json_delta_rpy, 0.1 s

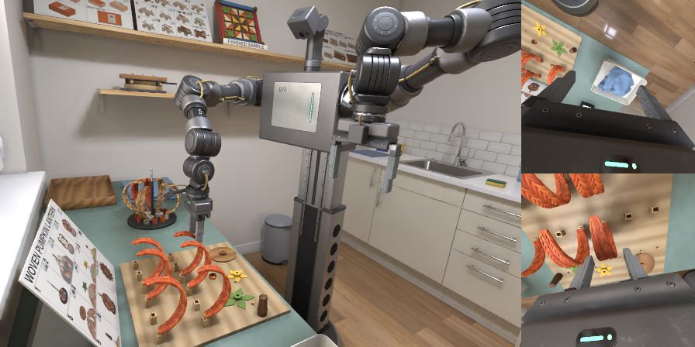R 537 -17 169, 3 -1 -100, -25 -97 0, 53. L 432 430 444, 0 0 -100, 0 100 0, 110. Base. Camera 1007 701 598, -69 -67 -25, -71 70 7

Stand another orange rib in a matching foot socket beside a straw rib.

{"right": {"position": {"x": 0.0, "y": -0.1, "z": -4.0}}}
